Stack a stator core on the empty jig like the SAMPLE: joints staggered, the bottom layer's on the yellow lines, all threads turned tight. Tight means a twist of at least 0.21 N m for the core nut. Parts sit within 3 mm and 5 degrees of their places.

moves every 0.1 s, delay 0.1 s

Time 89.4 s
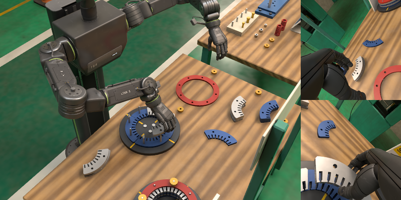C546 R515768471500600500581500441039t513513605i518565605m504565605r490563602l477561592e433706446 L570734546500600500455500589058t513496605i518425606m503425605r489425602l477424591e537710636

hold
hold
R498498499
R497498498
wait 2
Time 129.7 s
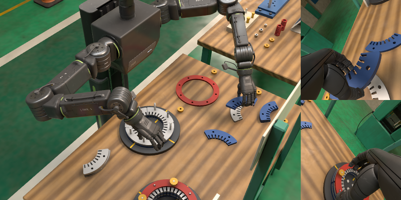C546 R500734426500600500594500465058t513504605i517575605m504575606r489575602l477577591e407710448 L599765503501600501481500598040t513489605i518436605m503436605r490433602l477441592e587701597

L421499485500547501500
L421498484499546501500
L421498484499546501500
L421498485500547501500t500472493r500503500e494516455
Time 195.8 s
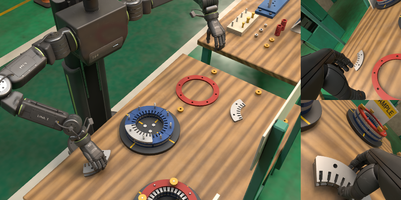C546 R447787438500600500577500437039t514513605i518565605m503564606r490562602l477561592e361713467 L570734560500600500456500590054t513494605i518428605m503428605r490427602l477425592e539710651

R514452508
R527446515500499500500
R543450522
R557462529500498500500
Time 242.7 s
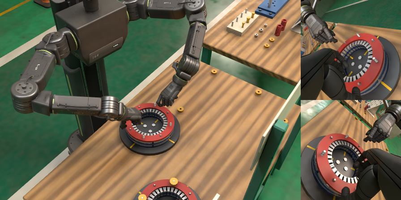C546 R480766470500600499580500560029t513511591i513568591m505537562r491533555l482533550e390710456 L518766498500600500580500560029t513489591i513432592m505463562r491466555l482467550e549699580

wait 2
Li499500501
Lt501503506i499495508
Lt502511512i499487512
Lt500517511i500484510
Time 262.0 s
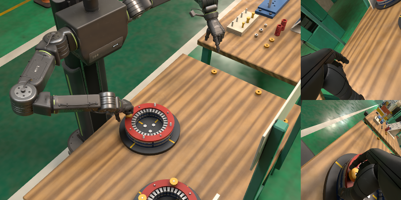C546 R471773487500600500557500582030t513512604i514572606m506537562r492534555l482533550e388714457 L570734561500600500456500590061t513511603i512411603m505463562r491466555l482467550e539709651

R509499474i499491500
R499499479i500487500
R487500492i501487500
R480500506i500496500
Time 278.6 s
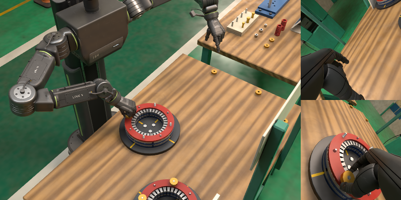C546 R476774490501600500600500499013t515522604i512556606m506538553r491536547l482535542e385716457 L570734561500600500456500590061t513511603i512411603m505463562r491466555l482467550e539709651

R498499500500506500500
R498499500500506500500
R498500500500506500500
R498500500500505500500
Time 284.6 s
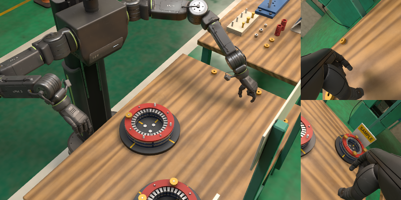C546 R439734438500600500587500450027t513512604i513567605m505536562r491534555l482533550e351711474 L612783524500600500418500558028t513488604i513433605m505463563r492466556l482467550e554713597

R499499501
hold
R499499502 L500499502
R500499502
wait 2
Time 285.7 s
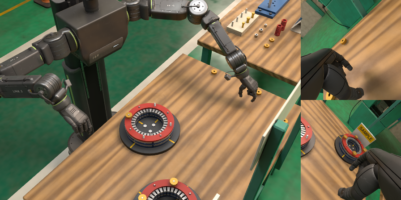C546 R439733438500600500587500450027t513512604i513567605m505536562r491534555l482533550e351711474 L612783524500600500418500558028t513488604i513433605m505463563r492466556l482467550e554713596

B537505500
B545506501
B551507501
B553507501
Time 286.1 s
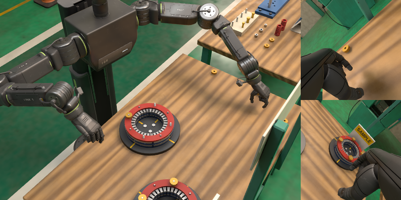C546 R453734427500600500587500450027t513512604i513567605m505536562r491534555l482533550e363710464 L626784513500600500418500558028t513488604i513433605m505463563r492466556l482467550e566713587

B553507500
B550506500
B545506500
B537505500
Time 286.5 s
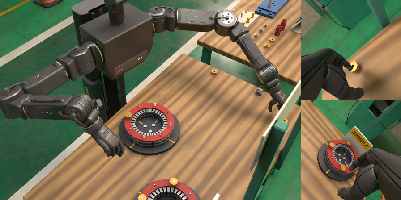C546 R470734413500600500587500450027t513512604i513567605m505536562r491534555l482533550e380711450 L643784499500600500418500557028t513488604i513433605m505463563r492466556l482467550e583713574

B528504500
B517502501
hold
hold
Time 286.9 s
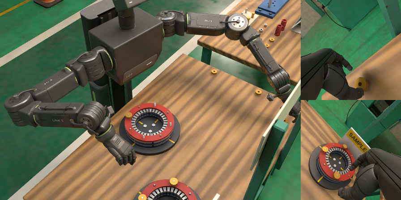C546 R479734406500600500587500450027t513512604i513567605m505536562r491534555l482533550e390711443 L651784493500600500418500557028t513488604i513433605m505463563r492466556l482467550e593712566

hold
hold
hold
hold
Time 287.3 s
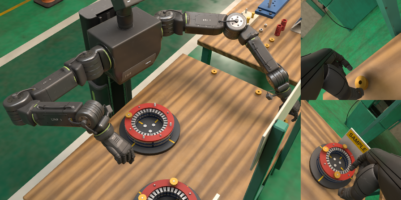C546 R478734407500600500587500450027t513512604i513567605m505536562r491534555l482533550e390711442 L650783494500600500418500557028t513488604i513433605m505463563r492466556l482467550e593713566

hold
hold
hold
hold
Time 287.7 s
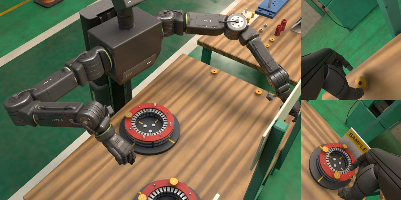C546 R478734407500600500587500450027t513512604i513567605m505536562r491534555l482533550e390711442 L651783494500600500418500557028t513488604i513433605m505463563r492466556l482467550e593713566

hold
hold
L499499502
hold
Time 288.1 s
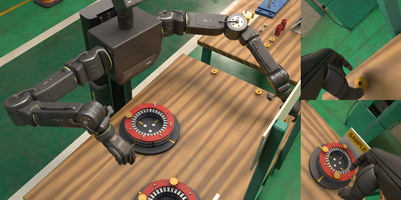C546 R478734407500600500587500450027t513512604i513567605m505536562r491534555l482533550e390711442 L651783493500600500418500557028t513488604i513433605m505463563r492466556l482467550e593713566

hold
hold
L500500501
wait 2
L497502503
L495505504
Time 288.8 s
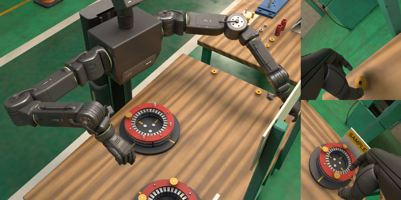C546 R478734407500600500587500450027t513512604i513567605m505536562r491534555l482533550e390711442 L651783494500600500418500557028t513488604i513433605m505463563r492466556l482467550e593713566

L496510504
L498514503500499500500
L499514502
L499511501
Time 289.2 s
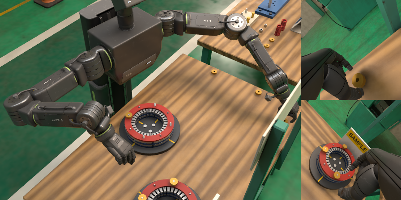C546 R478734407500600500587500450027t513512604i513567605m505536562r491534555l482533550e390711442 L650786495500600500418500557028t513488604i513433605m505463563r492466556l482467550e593714567

L499507501
hold
hold
hold
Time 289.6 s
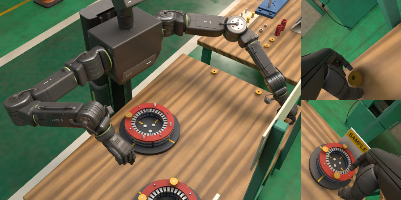C546 R478734407500600500587500450027t513512604i513567605m505536562r491534555l482533550e390711442 L650789495500600500418500557028t513488604i513433605m505463563r492466556l482467550e593715566

Lt500497500i500502500
Lt500495500i500505500
L499499501t500495500
Lt500496500i500504500
Lt500496500i500504500
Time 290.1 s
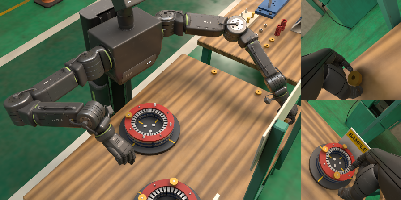C546 R478734407500600500587500450027t513512604i513567605m505536562r491534555l482533550e390711442 L650790495500600500418500557022t513484604i513437605m505463563r492466556l482467550e593715566

Li500504500
Lt500496500i500504500
Lt500496500i500504500
Lt500498500i500502500
Lt500492498i501508498m500500498r500500498l501500498
Lt501485496i502515496m500500497
Lt501483495i502517495r500500497l501500498
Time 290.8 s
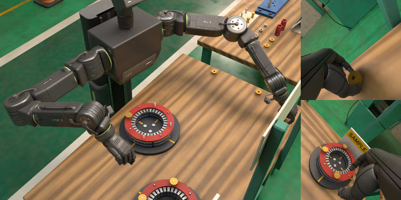C546 R478734407500600500587500450027t513512604i513567605m505536562r491534555l482533550e390711442 L650789495500600500418500557016t513480605i513441605m505463563r492466556l482467550e593715566

L498498501t501483495i502518495m500500497l501500498
L491491500t501488497i501512497r500500498
L481482499t501493499i501508499m500500497r500500498l500500498
L463466496t500493499r500500498l500500498
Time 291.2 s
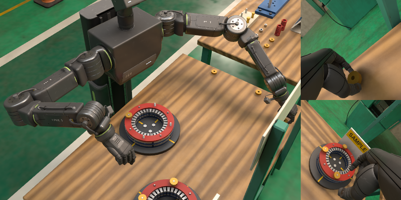C546 R478734407500600500587500450027t513512604i513567605m505536562r491534555l482533550e390711442 L649789495500600500418500557014t513479604i513442605m505463558r492466552l483467547e593715566

L445453494i501508498m500500497r500500498l500500498e499467525
L429445492t500490498i501510497r500500498l500500498
L419446491t501488497i501511497m500500498r500500498
L414458490t501486497i501513497m500500498r500499498l500499499
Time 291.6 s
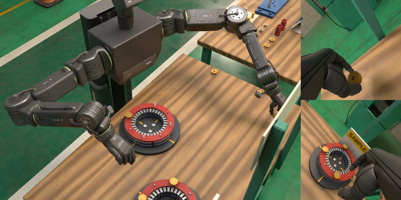C546 R478734407500600500587500450027t513512604i513567605m505536562r491534555l482533550e390710442 L638779493500600500418500557015t513480605i513442605m505463556r492466550l482467545e593706574

L413472490t501484496i502514496m500499498l500499499e497481499
L413485489t502483495i503516495e498486487
L413493489t501483495i503517495r499499499l500499499e498488478
L412498489e498491469
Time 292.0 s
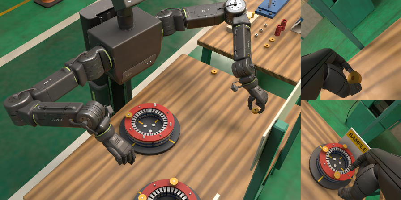C546 R478734407500600500587500450027t513512604i513567605m505536562r491534555l482533550e390710442 L607765489501600499417501557014t513479604i513442605m505462553r492466548l482466544e592699576

L412499490e495489459
L412499489t502484495i502516495r500499499e489477448
L412500490t501493498e478462436
L412501490t499509504i498491504m500501510r500502508l501502507e464450426
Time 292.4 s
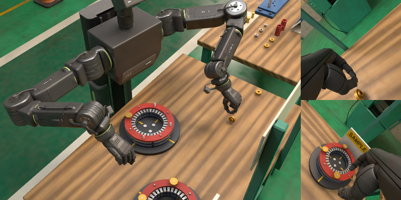C546 R478734407500600500587500450027t513512604i513567605m505536562r491534555l482533550e390711442 L583765486501600499417501557000t513466601i515456601m505462553r491465547l482465543e590695564

L425501493t499506504i498494504e460454433
L452501496t499503503i498496503r500501507e470470456
Lt500496501i500503501l500500502
Lt500494500i501506500
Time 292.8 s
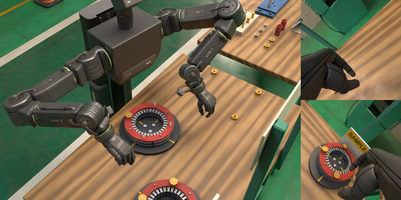C546 R478734406500600500587500450027t513512604i513567605m505536562r491534555l482533550e390710442 L555765482501600500418501557002t513471605i513450606m505463562r491467555l482467549e579681543

Lt500493499i501507499
L500500502t500494498i501507498m500500499
Lt501488495i502512495m500500497r500500498l500500498
L499499501t501491497i502508497l501500498
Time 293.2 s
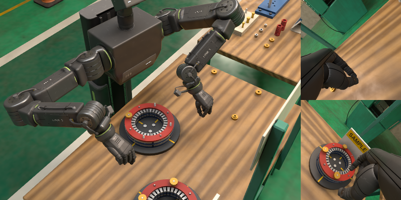C546 R478734407500600500587500450027t513512604i513567605m505536562r491534555l482533550e390710442 L554765482500600500418500557000t513465605i514456606m505463562r492466556l482467550e578680542

R504499504500499500500 L504494505500501500500t501496499i501504499m500500497r500500497l501500498
R511499508500498500500 L511486511500503500500i501503499m500500497l501500498
R525499516500495500500 L524472522500506500500i500504499r500500498l500500498
R539499525500492500500 L537457534500510500500r500499498e513482578
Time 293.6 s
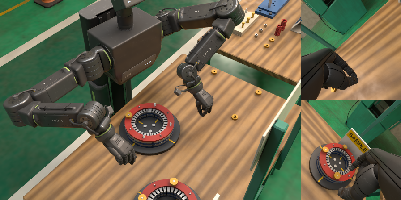C546 R479734407500600500587500451027t513512604i513567605m505536562r491534555l482533550e391710442 L554764482500600500418500557000t513465604i515456606m505463559r492466553l483467548e579680544

R552499533500490500500 L550446545500513500500l500499499e514490606
R562499539499488500500 L558440553500515500500e511511621
R567499541499487500500 L561443557500516500500e508538624
R569499543500486500500 L563449559500517500500t500496498
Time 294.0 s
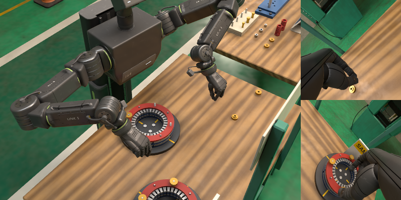C546 R494734415500600500592500460027t513512604i513567605m505536562r491534555l482533550e400708435 L569748495500600500426500567000t513465604i514456606m505463557r492466551l482466546e584676574

R570500542500486500500 L565463559500517500500
R569500542500486499500e568488482 L565478559500517499500
R569501543500486499500e570488487 L562490556500517499500
R569504543500486499500 L559497554500516499500
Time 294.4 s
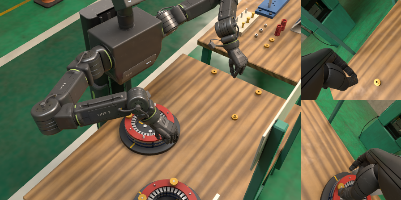C546 R517734429499600500597501475027t513512604i513567605m505536562r491534555l482533550e421704427 L589735513499600500440500580000t512465604i514456606m505463557r492466551l482466546e582694608

R569515543500486499500 L548499545501513499500
R569528542500486499500 L536500533501509499500
R569541541500486499500e574515506 L521499520501506499500
R568550541500486499500e572521511
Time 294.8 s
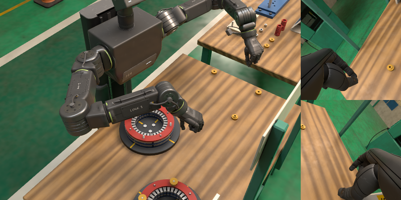C546 R537736441499600500599501488027t513512604i513567605m505536562r491534555l482533550e444703425 L605734527500600499452501588000t512465604i514456606m505463557r492466551l482466546e578708619

R568556541500486499500e574526518
R568558542500486499500e572530524 L499499501500500500500
R568559541500486498500e572532532
R568558541500486498500 Lt501496499
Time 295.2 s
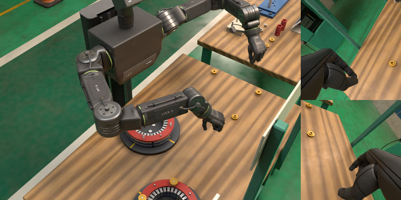C546 R562755455498600500600502506027t513512604i513567605m505536562r491534555l482533550e468710429 L609734530500600500456500590000t512465604i514456606m505463557r492466551l482466546e577709621

R565558539499486498500
R561556536499488498500
R549549529499490498500 Li501503499
R535538521500493498500
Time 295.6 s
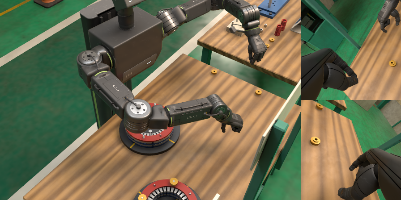C546 R584773468499600500598501522027t513512604i513567605m505536562r491534555l482533550e490721443 L609734531500600500455500589000t512465604i514456606m505463557r492466551l482466546e577709620

R520524512 L498499500
hold
hold
hold
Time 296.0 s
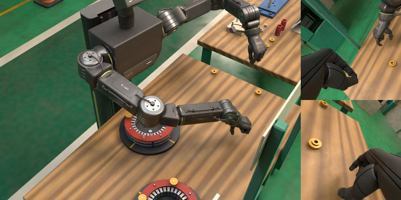C546 R594783474499600501596500528027t513512604i513567605m505536562r491534555l482533550e499728454 L609734531500600500455500590000t513465604i515456606m505463557r492466551l482466546e577709620

R498500499499500500500
Lt500497499
hold
hold
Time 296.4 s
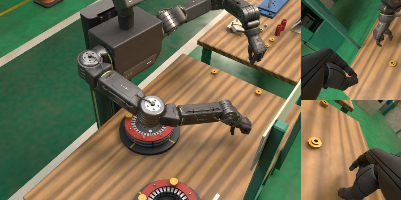C546 R594784474500600500596500528027t513512604i513567605m505536562r491534555l482533550e499728454 L609734530500600500455500590000t512465604i515456606m505463557r492466551l482466546e577709620

hold
R498499499 L498499499
L497499499
hold
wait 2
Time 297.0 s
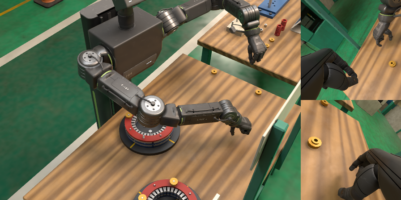C546 R594784474500600500596500528027t513512604i513567605m505536562r491534555l482533550e499728454 L609734530500600500455500590000t512465604i515456606m505463557r492466551l482466546e577709620

hold
B497500507
B489499523
R498498501 B481499541
B477498550
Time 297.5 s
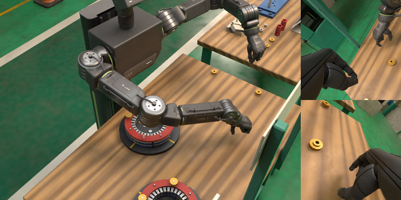C546 R595784477499600500595501530027t513512604i513567605m505536562r491534555l482533550e500728456 L609734534500600500453500588000t512465604i515456606m505463557r492466551l482466546e574709624

B479498546
B485499532
L501500495 B494500514
hold
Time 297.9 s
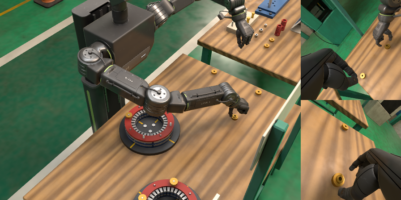C546 R596783501500600499591500542027t513512604i513567605m505536562r491534555l482533550e506728467 L601734560500600499442501582000t512465604i515456606m505463557r492466551l482466546e557709643

hold
hold
hold
hold
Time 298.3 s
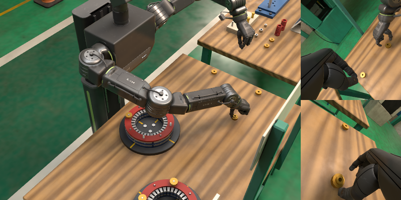C546 R597784500499600500591501542027t513512604i513567605m505536562r491534555l482533550e506728467 L603734559500600500442500581000t512465604i515456606m505463557r492466551l482466546e557709643

hold
hold
hold
hold
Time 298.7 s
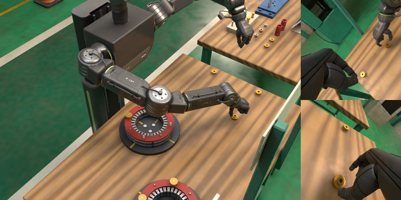C546 R596784501500600500591500542027t513512604i513567605m505536562r491534555l482533550e506728467 L602734559500600500442500581000t512465604i515456606m505463557r492466551l482466546e557709643

hold
R497498501
R497498501
hold
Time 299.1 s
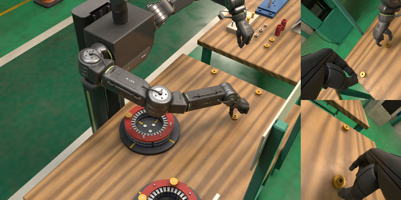C546 R596784501500600500591500542027t513512604i513567605m505536562r491534555l482533550e506728467 L602734559500600500442500581000t512465604i515456606m505463557r492466551l482466546e557709643

hold
hold
hold
R492493501t500499500i500501500
R485488502
